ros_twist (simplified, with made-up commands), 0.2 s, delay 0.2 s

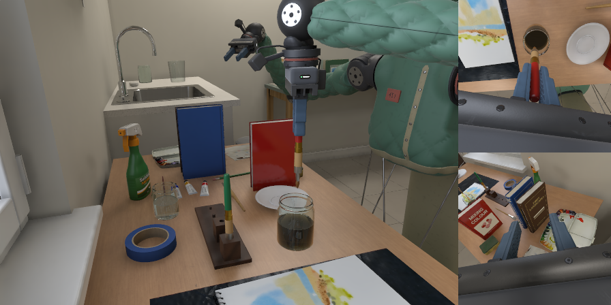R 559 -469 373, 74 52 -43, 58 -82 1, 45. L 715 239 267, 0 0 -100, -43 -90 0, 13. Base. Camera 1076 780 439, -34 -88 -32, -93 38 -4

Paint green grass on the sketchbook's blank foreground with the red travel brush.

right_twist: {linear: {x: 0.001, y: 0.002, z: 0.000}, angular: {x: 0.00, y: 0.00, z: 0.00}}
right_gripper: {position: 0.045}
left_twist: {linear: {x: -0.002, y: -0.010, z: -0.220}, angular: {x: 0.00, y: 0.00, z: 0.00}}
left_gripper: {position: 0.000}
cmd_vel: {linear: {x: 0.000, y: 0.000}, angular: {z: 0.00}}
